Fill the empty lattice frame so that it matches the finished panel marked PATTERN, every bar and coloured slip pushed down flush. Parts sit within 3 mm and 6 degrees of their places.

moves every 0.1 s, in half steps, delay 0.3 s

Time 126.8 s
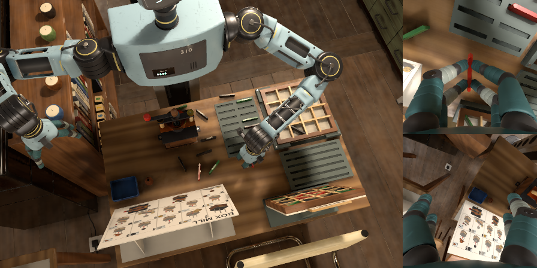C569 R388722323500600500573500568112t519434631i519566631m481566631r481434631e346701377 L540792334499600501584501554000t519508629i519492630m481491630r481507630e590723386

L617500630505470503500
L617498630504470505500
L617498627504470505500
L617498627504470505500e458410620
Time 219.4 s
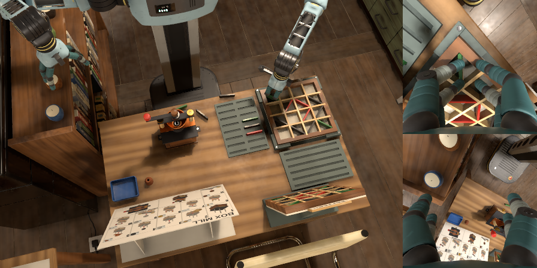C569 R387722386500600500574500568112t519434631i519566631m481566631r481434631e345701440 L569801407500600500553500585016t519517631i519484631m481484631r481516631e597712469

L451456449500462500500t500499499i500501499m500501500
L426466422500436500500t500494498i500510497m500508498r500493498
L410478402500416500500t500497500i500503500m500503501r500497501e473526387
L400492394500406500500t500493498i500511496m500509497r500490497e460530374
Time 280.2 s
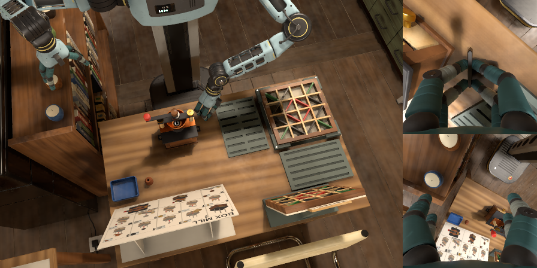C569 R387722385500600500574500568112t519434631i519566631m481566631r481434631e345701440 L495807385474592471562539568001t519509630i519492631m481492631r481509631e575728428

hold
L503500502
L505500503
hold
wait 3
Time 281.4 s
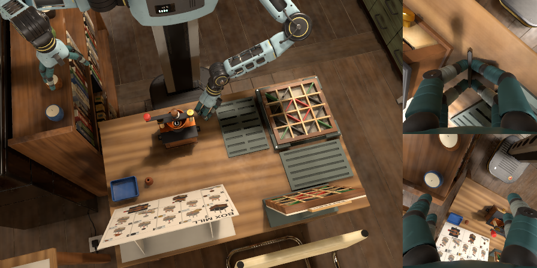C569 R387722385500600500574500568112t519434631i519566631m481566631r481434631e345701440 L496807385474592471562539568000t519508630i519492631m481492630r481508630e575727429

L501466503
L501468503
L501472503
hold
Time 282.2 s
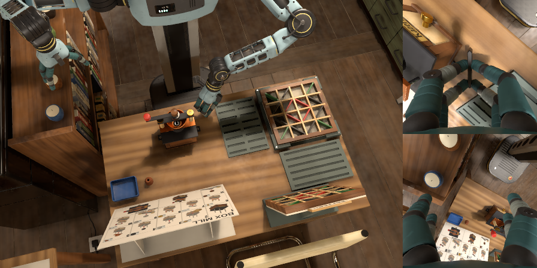C569 R387722385500600500574500568112t519434631i519566631m481566631r481434631e345701440 L496799385474592471562539568000t519508630i519492631m481492630r481508630e577724429

L501482503e502488497
L503466502t500474482i500541464e507478497
L522458506
L547460512501498498500
L585472522505498496500
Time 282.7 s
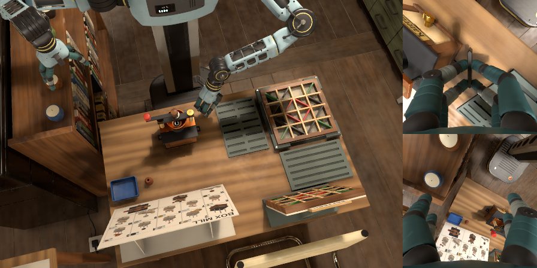C569 R387722385500600500574500568112t519434631i519566631m481566631r481434631e345701440 L496797385474592471562539568000t519508629i519492631m481492630r481508630e577724429

L618484530507496493500
L642494536509494489500
L655498538508492486500e561460608
L659500539511490486500e551460609
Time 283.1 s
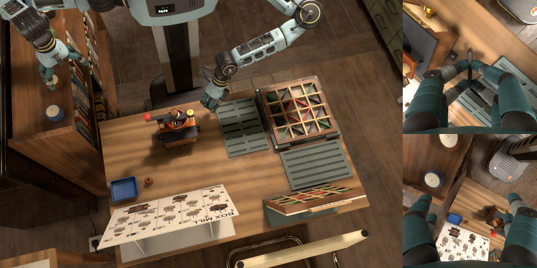C569 R387722385500600500574500568112t519434631i519566631m481566631r481434631e345701440 L507791388476593472562537570000t519508629i519492630m481492630r481508630e585717436

L659500539512490484500
L659500539513490482500
L661500540513490482500
L662500538513490482500
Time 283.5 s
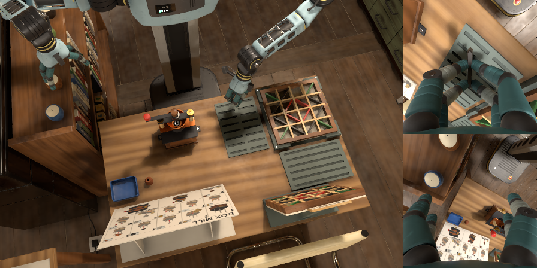C569 R387722386500600500574500568112t519434631i519566631m481566631r481434631e345701440 L529791393483595475561530574000t519508629i519492630m481492630r481508630e593712450

L662500538513488482500
L662500538515490483500
L661500540514490485500
L658502541513492487500
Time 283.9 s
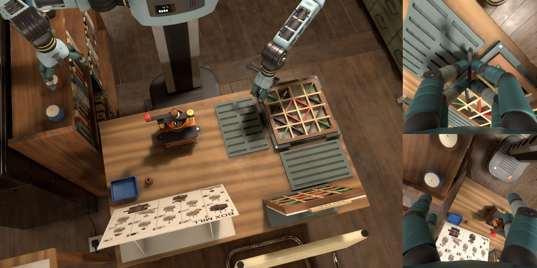C569 R387722385500600500574500568112t519434631i519566631m481566631r481434631e345701440 L555791399493598481559520579000t519508629i519492630m481492630r481508630e597708467

L652508539510492487500
L624520531506494490500
L589532524504496493500
L550530514503498495500
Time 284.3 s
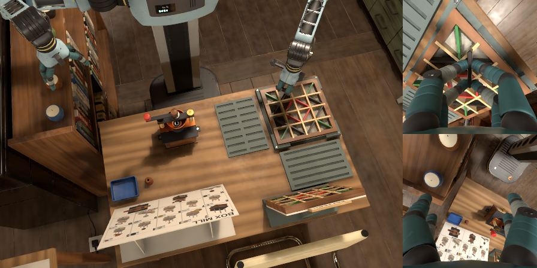C569 R387722385500600500574500568112t519434631i519566631m481566631r481434631e345701440 L581791405501599488556510583000t519508629i519492630m481492630r481508630e597706479

L524522507
hold
hold
Lt499474483
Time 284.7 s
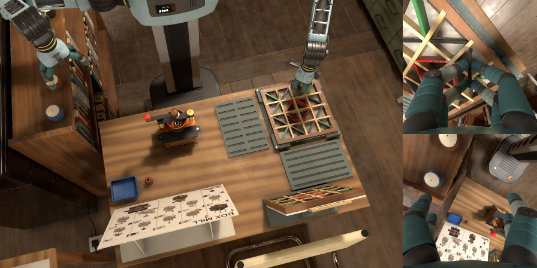C569 R387722385500600500574500568112t519434631i519566631m481566631r481434631e345701440 L596796408504599491554506584000t519508629i519492630m481492630r481508630e597706482

hold
hold
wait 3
L499500502
hold
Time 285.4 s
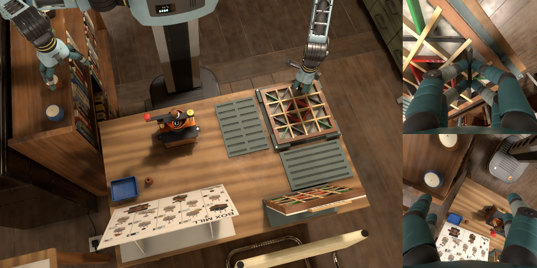C569 R387722385500600500574500568112t519434631i519566631m481566631r481434631e345701440 L596797409505599491554505584000t518508629i519492630m481492630r481508630e597706481

hold
L497502501
L497506501504498498500
L497510501
L498512499504498498500
L497512501
L495508504
L494504506
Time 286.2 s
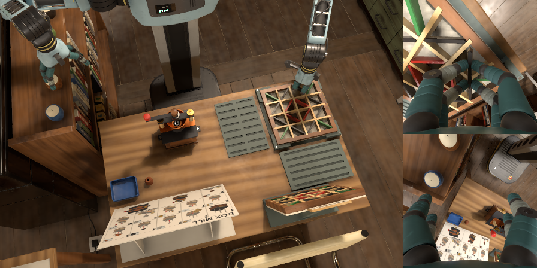C569 R387722386500600500574500568112t519434631i519566631m481566631r481434631e345701440 L596798408506600492554504584000t518508629i519492630m481492630r481508630e597707480

L497504505502500504500
L499504502505500508500
L502506501507500511500
L503504499507500511500
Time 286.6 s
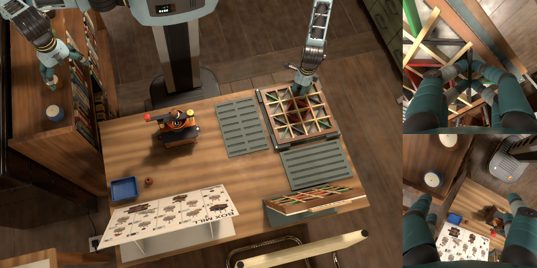C569 R387722385500600500574500568112t519434631i519566631m481566631r481434631e345701440 L595799409506600493553503585000t518508629i519492630m481492630r481508630e597707479

L503504499t500475484m500541464r500459465
hold
L502502501501500503500
hold
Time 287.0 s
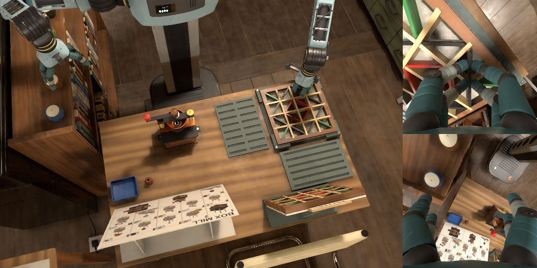C569 R387722385500600500574500568112t519434631i519566631m481566631r481434631e345701440 L595800408500600497553502585000t518508629i519492630m481492630r481508630e597708477

hold
hold
Lt500477486i500538469m500538469r500462470
L499498502t500489495i500520489m500520489r500480490
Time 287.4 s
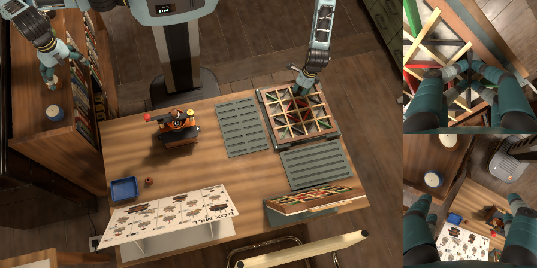C569 R387722386500600500574500568112t519434631i519566631m481566631r481434631e345701440 L595801408499600498553503585000t518508629i519492630m481492630r481508630e597708476

Lt500501500i500499500m500499500r500501500
Lt500502500i500497500m500497500r500503500
Lt500504500i500496500m500496500r500504500
Li500497500m500497500r500504500
Lt500503500
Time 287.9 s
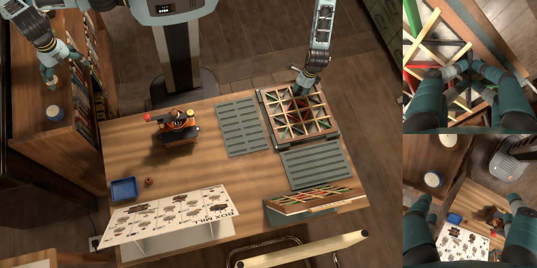C569 R387722385500600500574500568112t519434631i519566631m481566631r481434631e345701440 L595801408499600497553503585002t519509630i519491631m481491631r481509631e597708476

Lt500501500i500497500m500497500r500503500
hold
Lr500501500
hold
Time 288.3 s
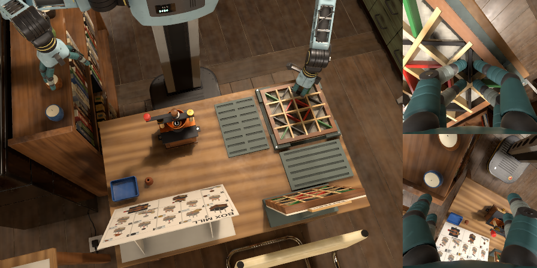C569 R387722385500600500574500568112t519434631i519566631m481566631r481434631e345701440 L595801408499600497553503585010t519513630i519487631m481487631r481513631e597708476

hold
L497488501
L494480499501500498500
L484480492504500498500t500501500i500499500m500499500r500501500
L475490487t500502501
L478504486504500498500r500502500
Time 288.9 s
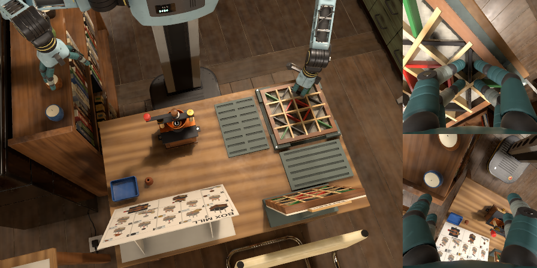C569 R387722385500600500574500568112t519434631i519566631m481566631r481434631e345701440 L595800408499600498553503585012t519514630i519485631m481485631r481515631e597708476

L485516493503500499500t500502501i500499500m500499500
L494520499e502500482
L497518501
hold
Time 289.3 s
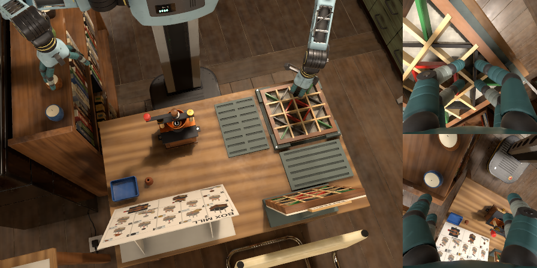C569 R387722385500600500574500568112t519434631i519566631m481566631r481434631e345701440 L592799406500600500553500585015t519515631i519484631m481484631r481516631e597708474

hold
hold
hold
Lt500501501
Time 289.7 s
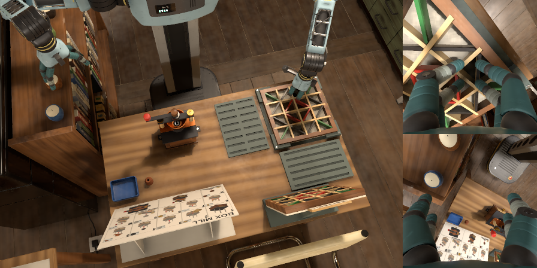C569 R387722386500600500574500568112t519434631i519566631m481566631r481434631e345701440 L592801406500600500553500585016t519516631i519484631m481484631r481517631e597708472

hold
L501496503
L501478503t500502501
L501448503t500515500i500487500m500488500r500512500
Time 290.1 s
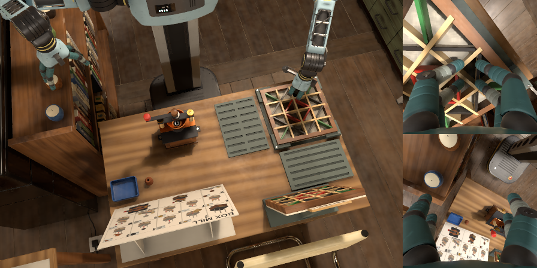C569 R387722386500600500574500568112t519434631i519566631m481566631r481434631e345701440 L592801406500600500553500585016t519516631i519484631m481484631r481517631e597708472

L499410502t500523499i500478500m500478500r500521500
L491382499t500519499m500480500r500520500
L482368496t500510500
L463374487
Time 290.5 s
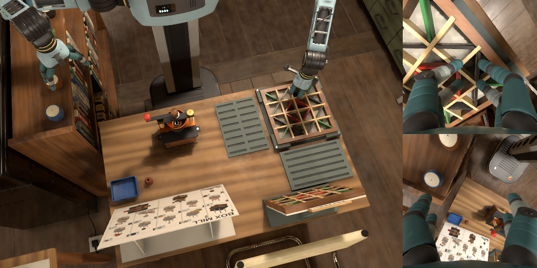C569 R387722385500600500574500568112t519434631i519566631m481566631r481434631e345701440 L592796406500600500553500585029t519524632i519479631m481479631r481521631e597707474

L441390478
L424416470
L414444468
L425468473
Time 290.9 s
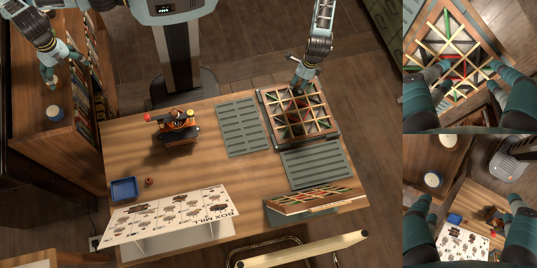C569 R387722386500600500574500568112t519434631i519566631m481566631r481434631e345701440 L587774404500600499553501585060t519538631i519462631m481463631r481538631e597704479

L449484483
L474494493
hold
hold
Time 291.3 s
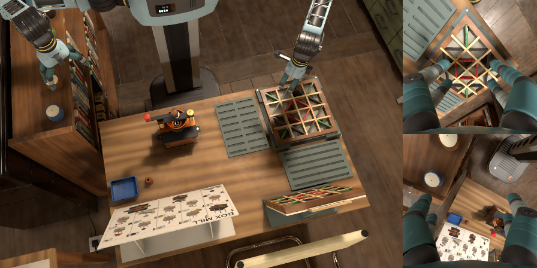C569 R387722385500600500574500568112t519434631i519566631m481566631r481434631e345701440 L575767399501600500553500585060t519538631i519462631m481462631r481538631e598704472

hold
hold
hold
hold
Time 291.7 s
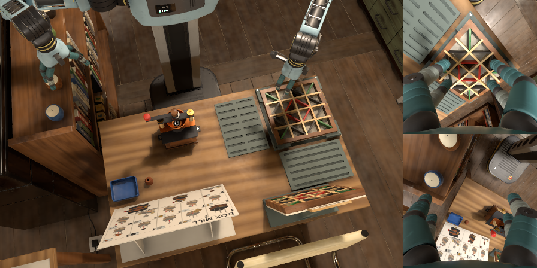C569 R387722386500600500574500568112t519434631i519566631m481566631r481434631e345701440 L574767399500600500553500585060t519538631i519462631m481462631r481538631e598704471

hold
hold
hold
hold
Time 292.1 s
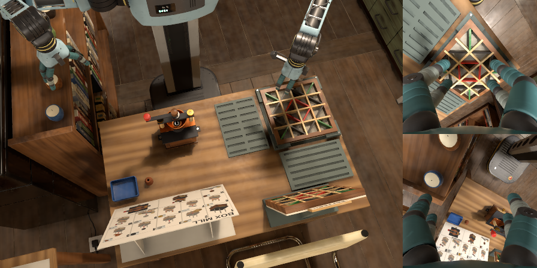C569 R387722385500600500574500568112t519434631i519566631m481566631r481434631e345701440 L574767399500600500553500585060t519538631i519462631m481462631r481538631e598704471

hold
hold
hold
hold
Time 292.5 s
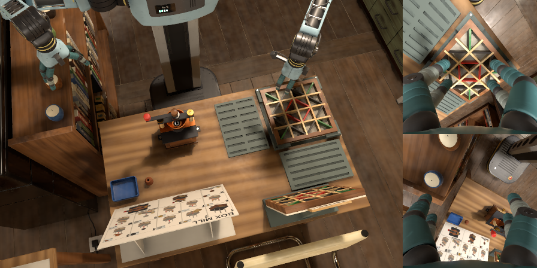C569 R387722385500600500574500568112t519434631i519566631m481566631r481434631e345701440 L574767399500600500553500585060t519538631i519462631m481462631r481538631e598704471

done
